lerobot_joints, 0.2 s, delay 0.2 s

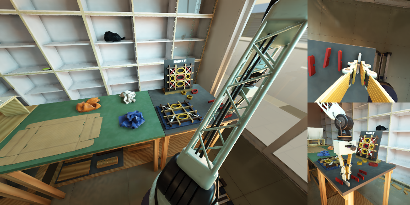R joints 94 40 95 0 44 31, -25 -813 58, 0 0 -100, -83 57 0, 12. Torso joints 28. Base. Camera 37 145 651, 52 -60 -61, -75 -66 0
{"j1.pos": 93.9, "j2.pos": 40.4, "j3.pos": 95.4, "j4.pos": 0.0, "j5.pos": 44.2, "j6.pos": 30.6, "grip.pos": 7, "t1.pos": 28.0, "forward.pos": 0.0, "left.pos": 0.0, "turn_left.pos": 0.0}

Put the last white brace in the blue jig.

{"j1.pos": 93.8, "j2.pos": 41.4, "j3.pos": 96.1, "j4.pos": -0.1, "j5.pos": 42.5, "j6.pos": 30.2, "grip.pos": 7, "t1.pos": 28.0, "forward.pos": 0.2, "left.pos": -0.1, "turn_left.pos": 0.0}
